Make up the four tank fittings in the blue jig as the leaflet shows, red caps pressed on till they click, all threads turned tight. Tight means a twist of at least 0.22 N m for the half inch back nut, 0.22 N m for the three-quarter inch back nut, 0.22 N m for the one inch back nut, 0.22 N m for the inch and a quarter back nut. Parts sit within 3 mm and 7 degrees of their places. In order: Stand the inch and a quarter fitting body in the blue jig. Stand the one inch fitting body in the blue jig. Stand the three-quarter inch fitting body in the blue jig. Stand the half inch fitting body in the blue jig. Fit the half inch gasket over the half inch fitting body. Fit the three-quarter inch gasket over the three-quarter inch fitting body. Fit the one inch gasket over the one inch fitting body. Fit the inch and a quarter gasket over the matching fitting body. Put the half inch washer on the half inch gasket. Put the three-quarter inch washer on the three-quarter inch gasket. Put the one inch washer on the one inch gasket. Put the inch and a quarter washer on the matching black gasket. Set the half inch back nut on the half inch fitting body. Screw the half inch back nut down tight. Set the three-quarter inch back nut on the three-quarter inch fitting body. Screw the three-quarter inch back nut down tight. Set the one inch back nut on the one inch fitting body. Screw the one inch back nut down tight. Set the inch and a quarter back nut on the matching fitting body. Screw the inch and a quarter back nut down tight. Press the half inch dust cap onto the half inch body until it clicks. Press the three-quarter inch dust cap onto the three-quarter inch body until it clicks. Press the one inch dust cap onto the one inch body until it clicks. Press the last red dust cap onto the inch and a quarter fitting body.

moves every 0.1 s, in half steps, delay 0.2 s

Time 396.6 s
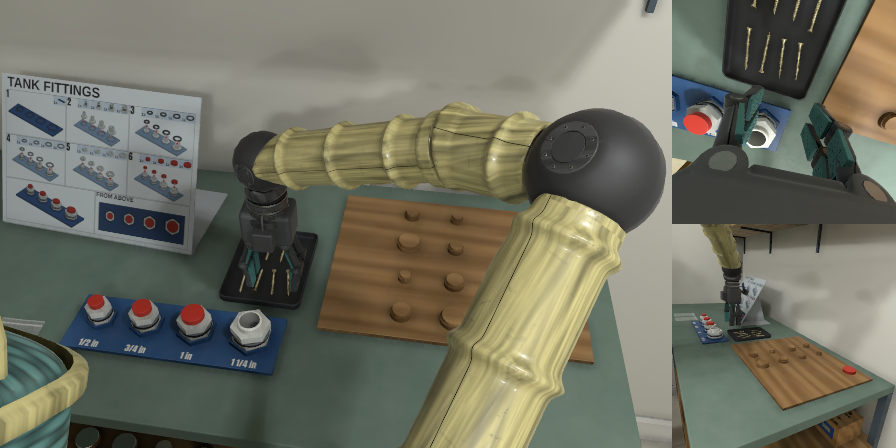C542 R477689430499600500599501483062e556582356

R600498538e548526479
R600498539e544524481
R600498539e541524484
R600498538e537524485
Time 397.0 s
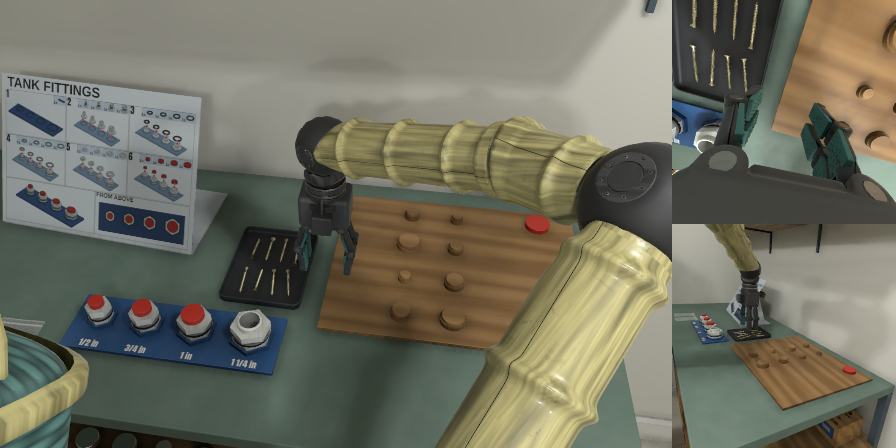C542 R499689439499600500599501483062e568588351

R600500538e533526486
R600500539e530526490
R600498539e527526493
R600498539e523524494
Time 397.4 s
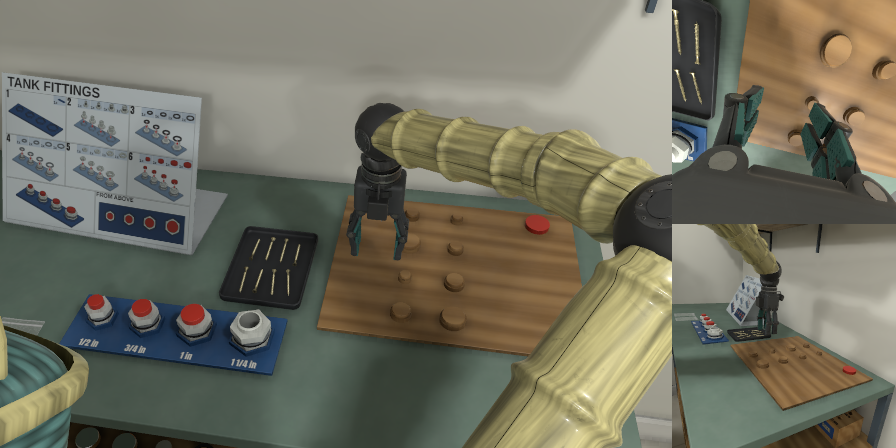C542 R521689447499600500599501483062e577594347

R600500538e520526497
R600498539e519526500
R600500539e516526503
R598504540e511528509
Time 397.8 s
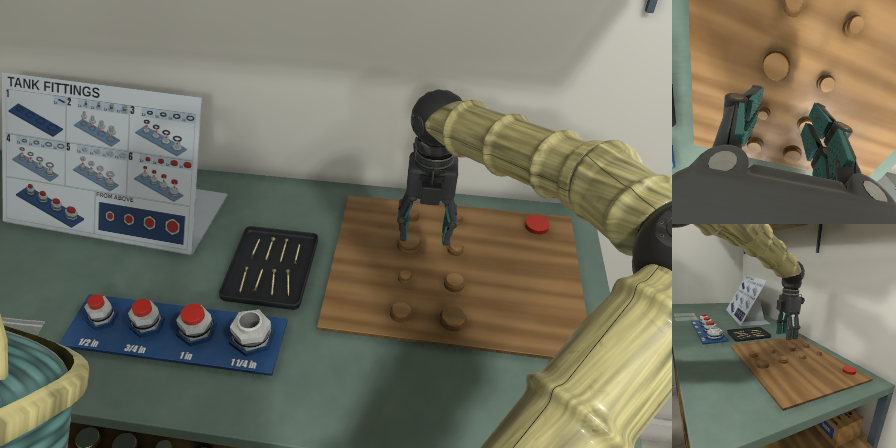C542 R544688455499600500599501483062e582600346

R598510540e508530512
R598514540e506532517
R598518538e505534520
R596524539e502538525
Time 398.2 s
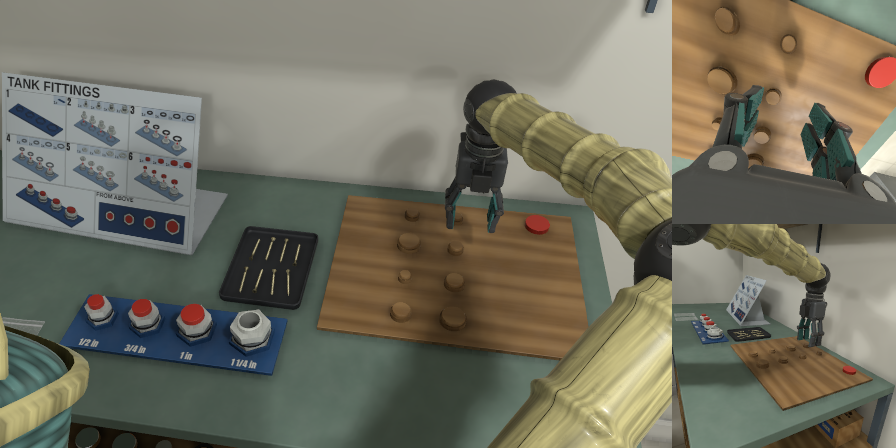C542 R566690464499600500599501483062e585606348

R596528539e499542528
R593532538e496544531
R583532533e493542534
R569530527e491538530
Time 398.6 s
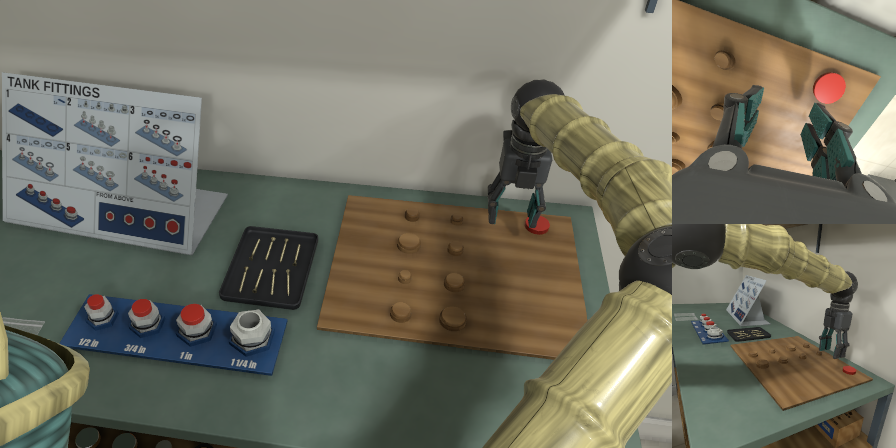C542 R587695472499600500599501483062e586615353

R545522520e493530522
R526514514
R509504507
R501500502
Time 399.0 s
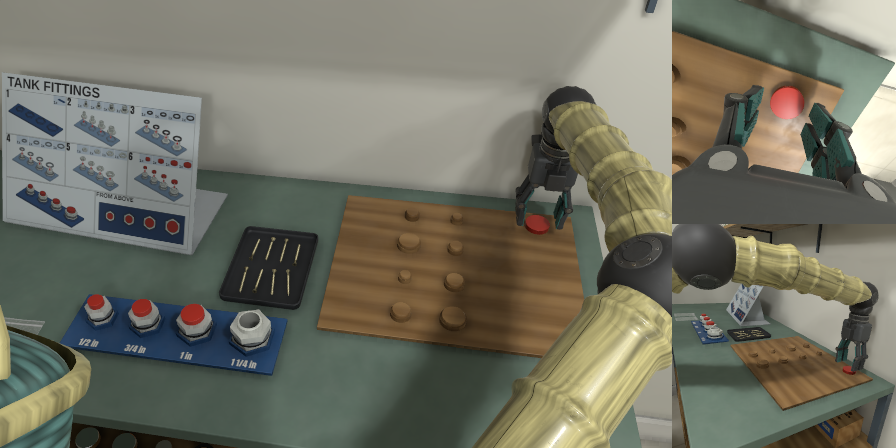C542 R601701477499600500599501483062e584623359

hold
hold
hold
R494506502
R493514505
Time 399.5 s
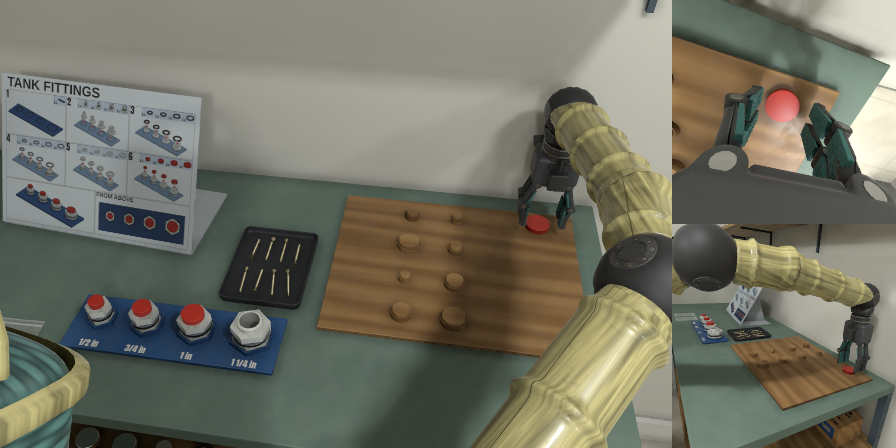C542 R602702477500600500599500483062e584624360

R495520504
R499520503
R498512501
R497504499
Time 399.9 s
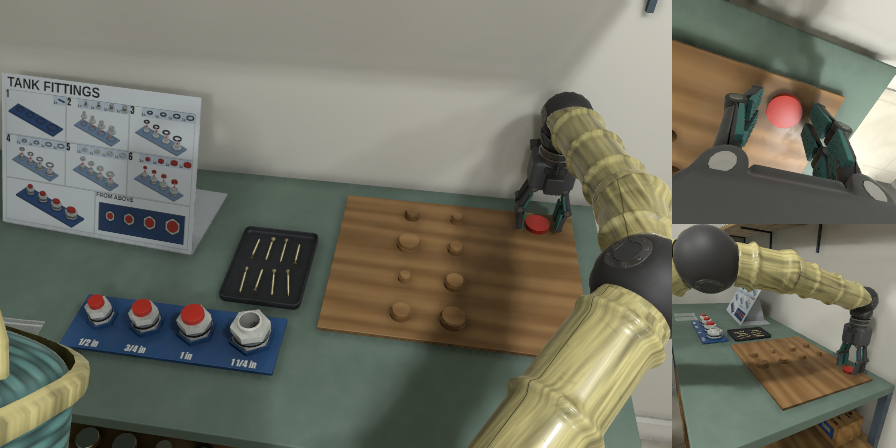C542 R601705478500600500599500483062e584625361

hold
R499498498500500500474
hold
hold
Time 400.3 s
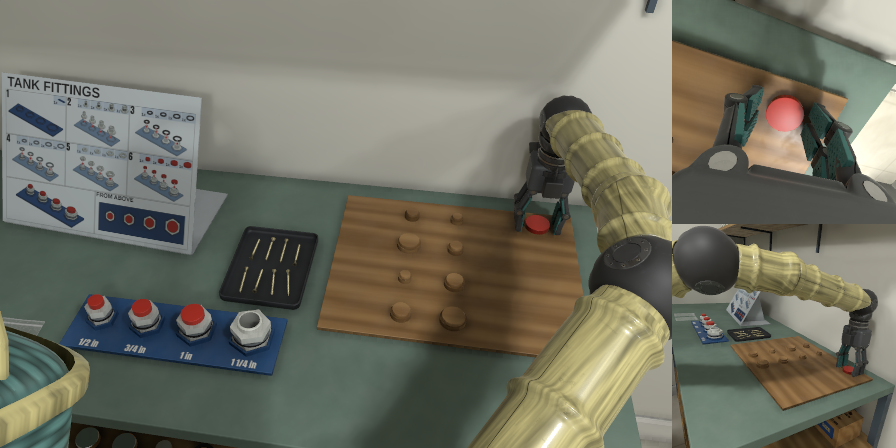C542 R601706478500600500599500483062e584626361

hold
hold
hold
hold
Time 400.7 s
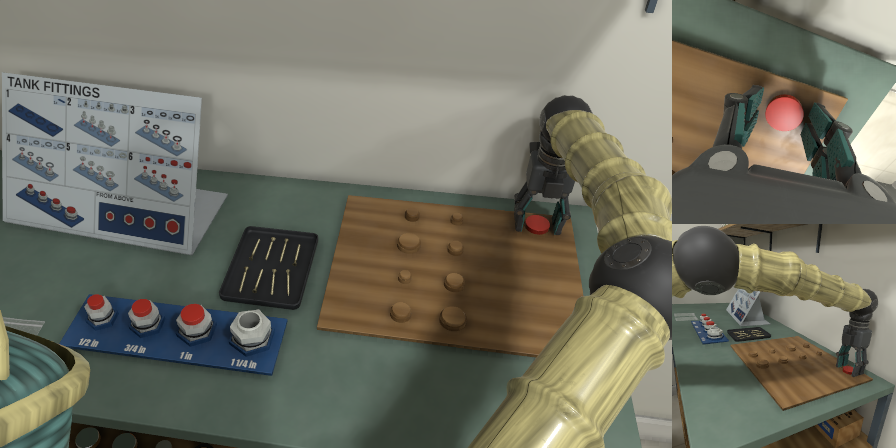C542 R601706478500600500599500483057e584626361

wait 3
R498486501
R497470499
R487450494
R472438486
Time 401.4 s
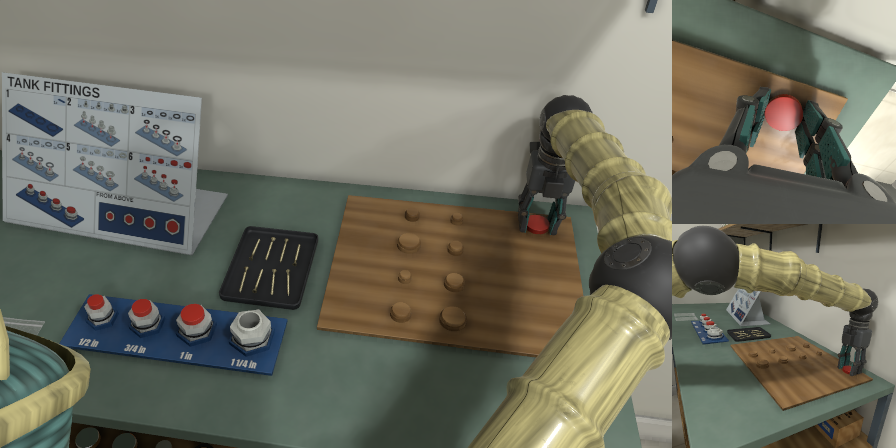C542 R601705478500600500599500483045e584626361

R442452472e512460468
R412476459e519460457
R399490452e515460459
R396492451e509460465
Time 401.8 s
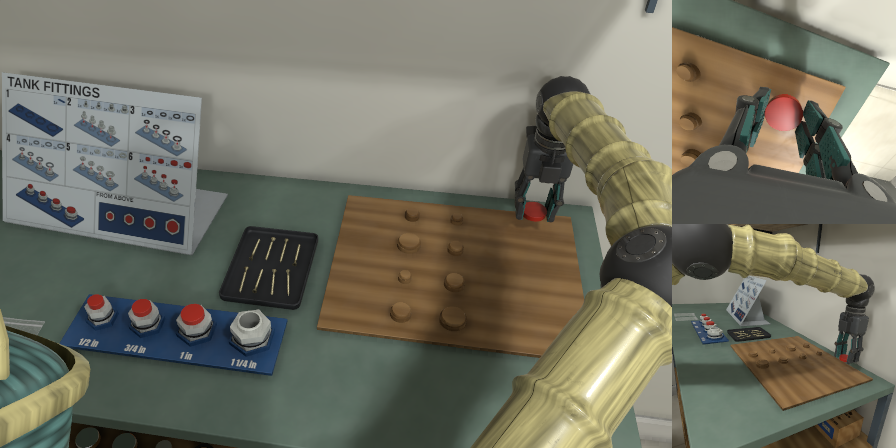C542 R595695475500600500599500483045e585618356

R396494451e507466470
R395494452e502468476
R394496450e497470480
R394494450e494470483
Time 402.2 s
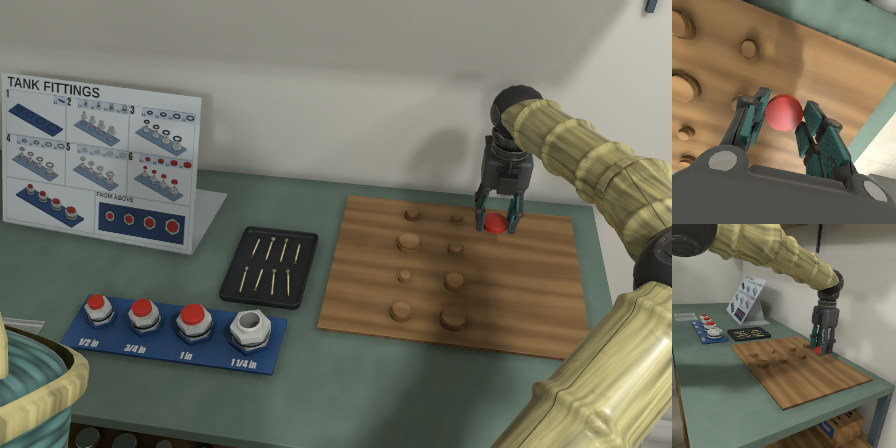C542 R573693465501600501599500483045e587609348

R396494451e492472488
R396494451e489474493
R396496451e484472497
R396496451e480470498
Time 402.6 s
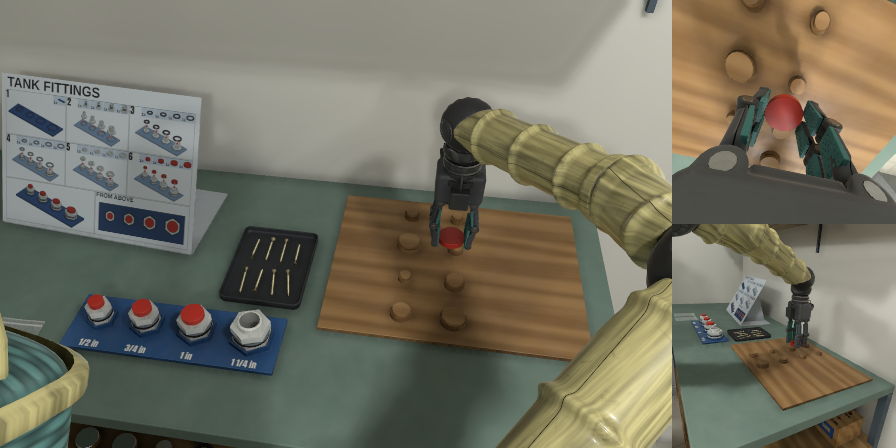C542 R551692454500600501599500483045e586603344

R396494451e477472502
R394496452e475472507
R394494452e472472510
R396494451e468472511
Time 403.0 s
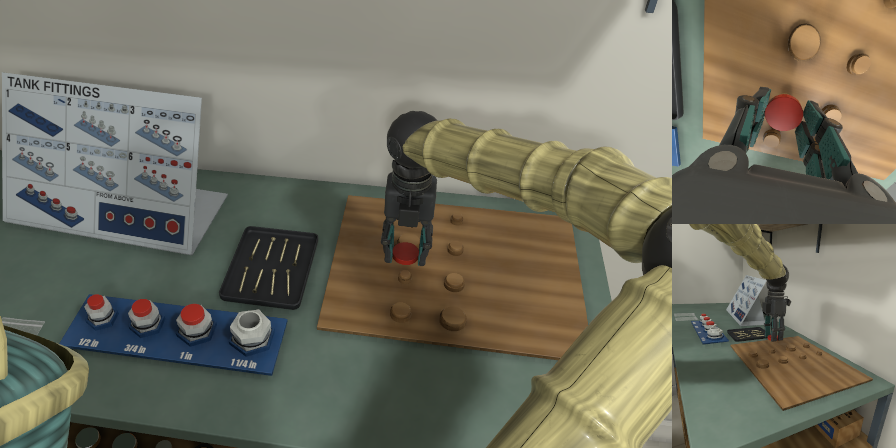C542 R529692444500600500599500483045e582596343

R396496451e462472513
R396496451e459470516
R396496451e455470518
R399496452e452472521
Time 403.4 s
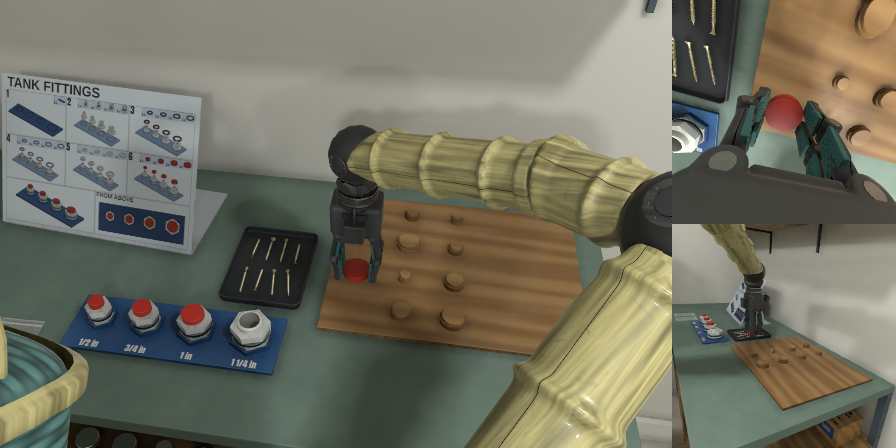C542 R506690433500600500599500483045e575589345

R399498452e448474522
R399498452e445474523
R407500456e446476521
R419500462e451480519
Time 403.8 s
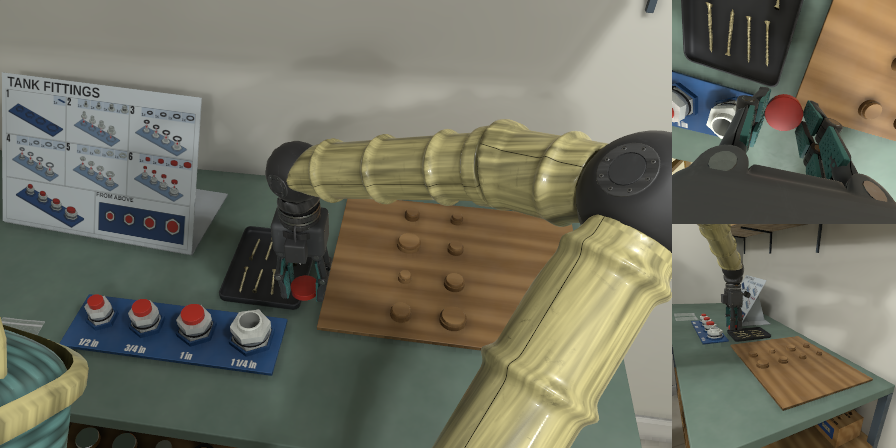C542 R484690423500600500599500483045e564582349

R444502473e465488514
R465502485e481496511
R485502493
hold
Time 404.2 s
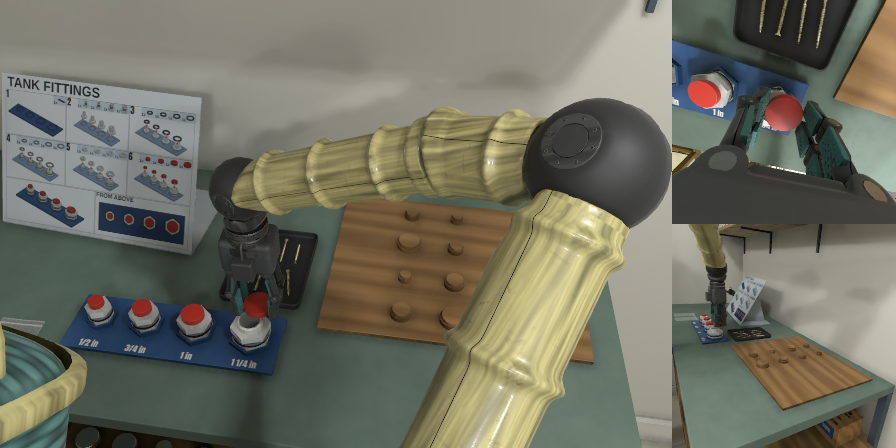C542 R467690415500600500599500483045e554577353

R500500500
hold
hold
hold
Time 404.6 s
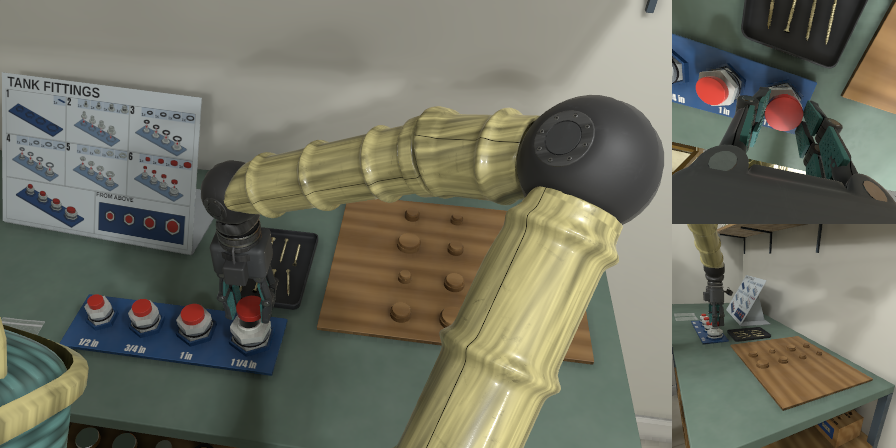C542 R465690414500600500599500483045e553578353

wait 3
R499500498
R498502494
R499504490
R498506488
R499506490
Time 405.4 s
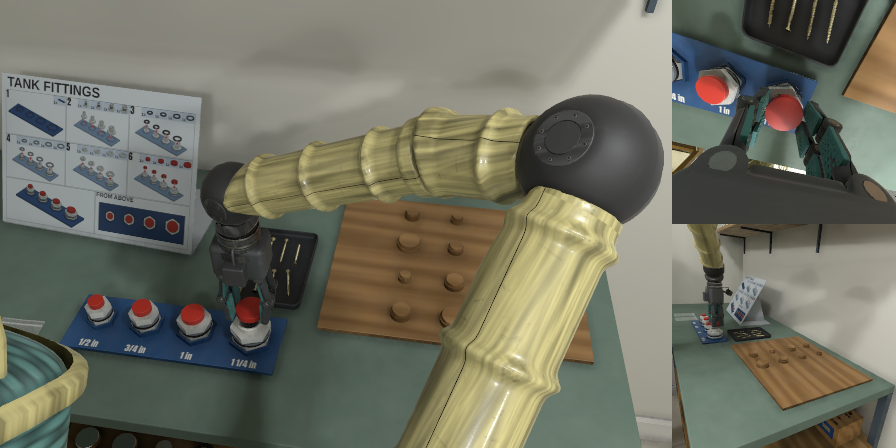C542 R465691413500600500599500483045e553577353

R497506492
R498508494
R499510496499500498500
R498510501
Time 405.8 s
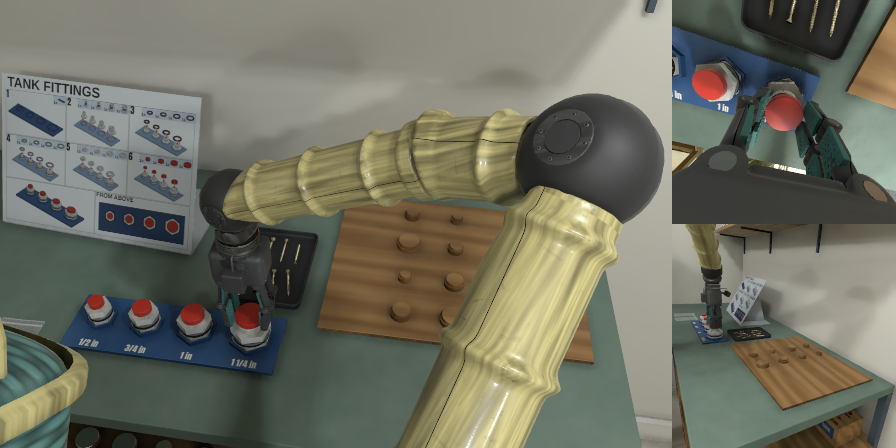C542 R464692411500600500599500483045e553577353

R499508503
R499508503
R499508503
R498510501
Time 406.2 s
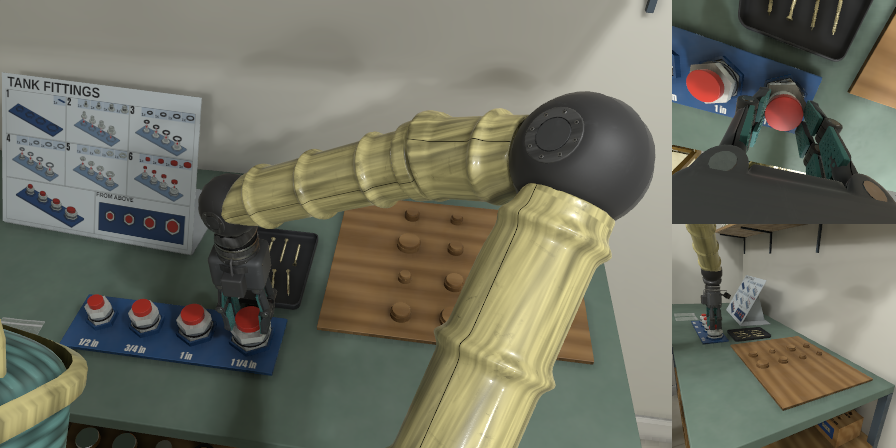C542 R464694411500600500599500483045e552577354

R500514500
R501516502e503512508
R501518502e501512510
R501520502
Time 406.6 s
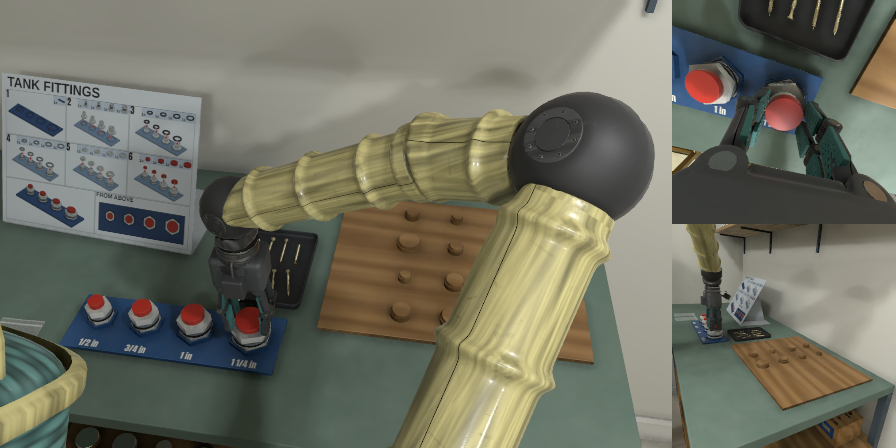C542 R464695411500600500599500483045e551577354

R501520502
R502522499
R501518497
R501520497
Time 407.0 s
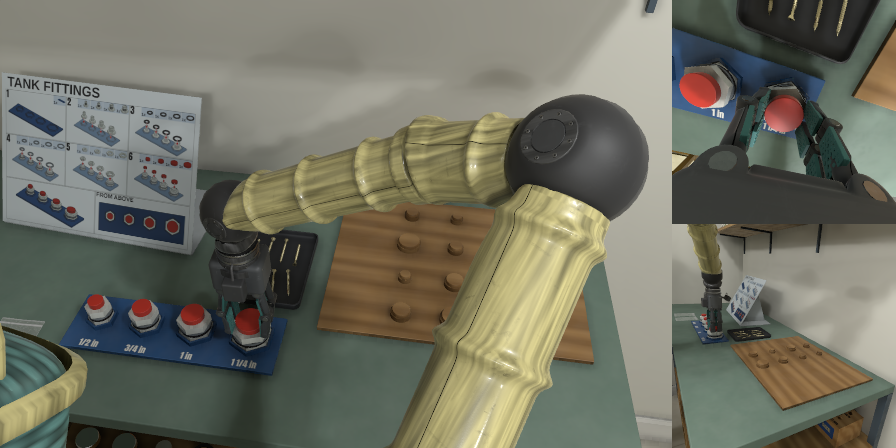C542 R464697412501600500599500483045e551579356

R501524497
R503526497
hold
hold
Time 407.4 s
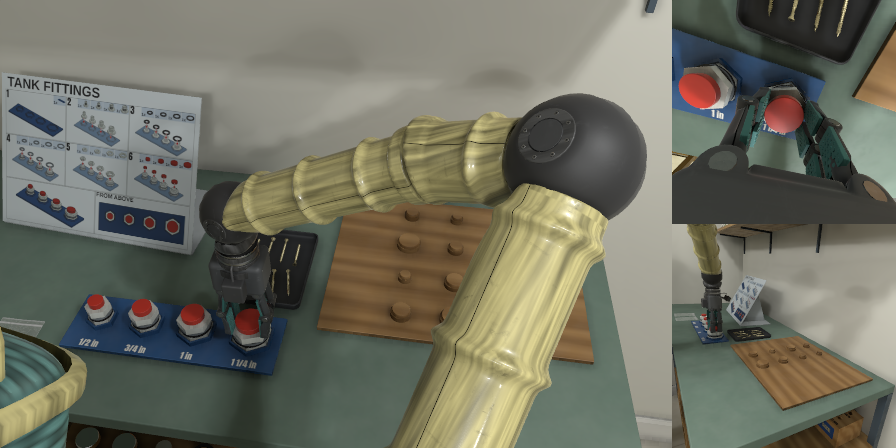C542 R464697412500600501599500483045e551579356

R501512497497500499513
R500500500
R500490500
R497474499e507494491
R497452499e511490483
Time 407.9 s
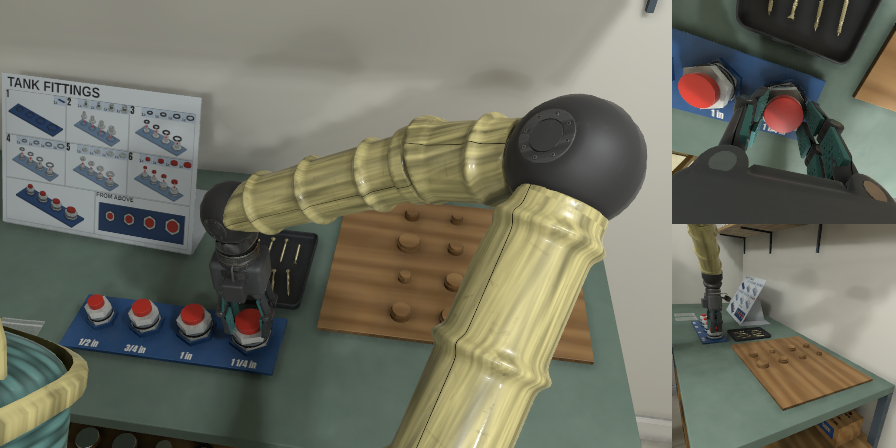C542 R464697412500600500599500483056e551579356

R499436498500500500512e512482473
R500424494e511476464
R498416488e512474460
R496410482e511470458
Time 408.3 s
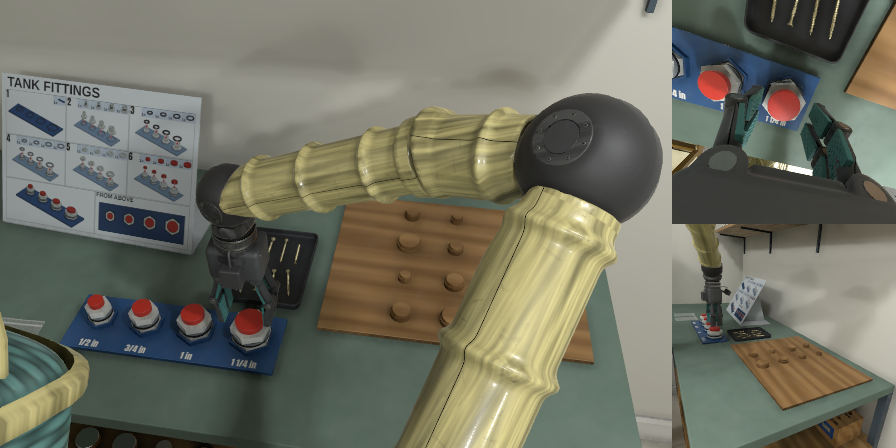C542 R464688412500600500599500483069e553576352

R494410477e508470457
R494418477e507474459
R497432478e505482466
R497452486e504486475
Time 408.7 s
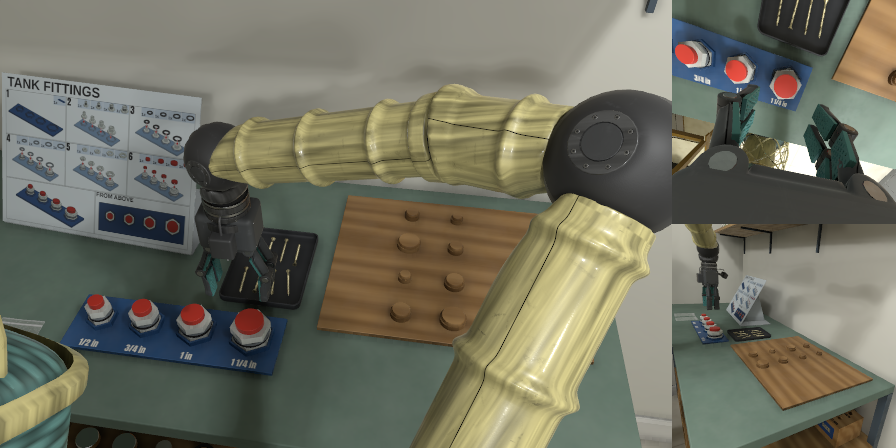C542 R463669408500600500599500483070e555570343

R497472492e502492487
R497486497
hold
hold
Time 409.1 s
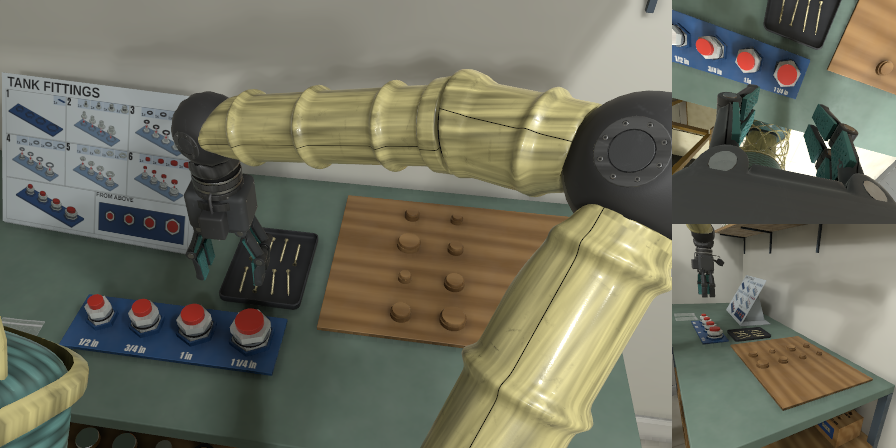C542 R463658405500600500599500483070e556567337

hold
hold
hold
hold
